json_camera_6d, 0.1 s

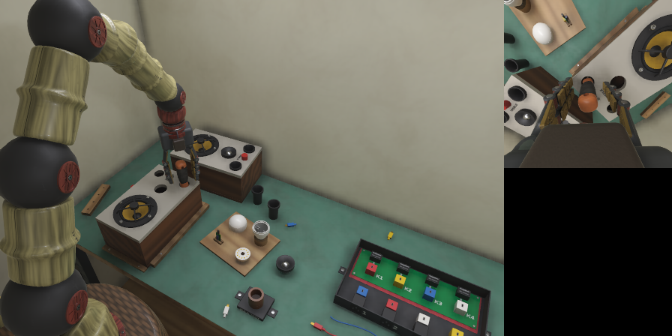R -217 20 1181, 1 76 65, -94 24 -26, 64. Base. Camera 954, 0 -76 -65
{"arm": {"position": [-0.217, 0.020, 1.181], "rotation": [0.354, 0.607, -0.712, -0.935, 0.236, -0.264], "gripper": 0.064}, "base": [0.000, 0.000, 0.000]}

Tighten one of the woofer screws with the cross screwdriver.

{"arm": {"position": [-0.218, 0.018, 1.182], "rotation": [0.353, 0.596, -0.721, -0.935, 0.232, -0.266], "gripper": 0.046}, "base": [0.000, 0.000, 0.000]}
